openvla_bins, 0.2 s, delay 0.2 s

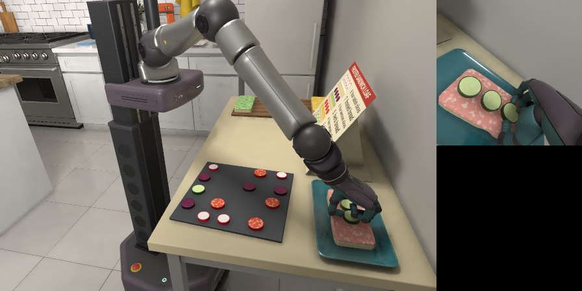R 318 176 692, 4 88 47, 97 7 -22, 20, tips 17 23 107, 17 71 108, 6 44 72, -9 40 65, -21 39 59. Base. Camera 522, -4 -88 -47

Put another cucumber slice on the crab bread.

128 129 128 128 128 128 71 127 124 128 127 133 128 128 128 129 128 128 129 128 128 129 128 128 128
